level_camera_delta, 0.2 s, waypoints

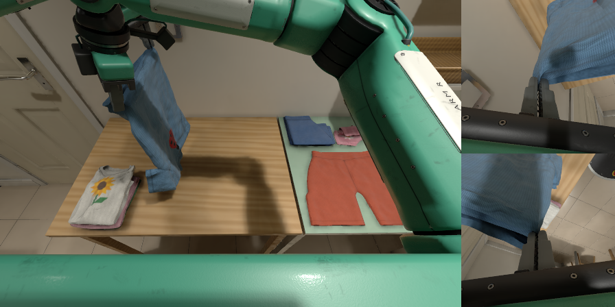R -234 249 316, -31 95 -1, 52 16 -84, 2. L -244 248 598, -8 95 30, -67 18 -72, 3. Base. Head 0 53. Camera 695, 0 80 60, 100 0 0

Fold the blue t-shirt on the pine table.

R500500499500500500502 L500499500500500500498 B500500500 E499500
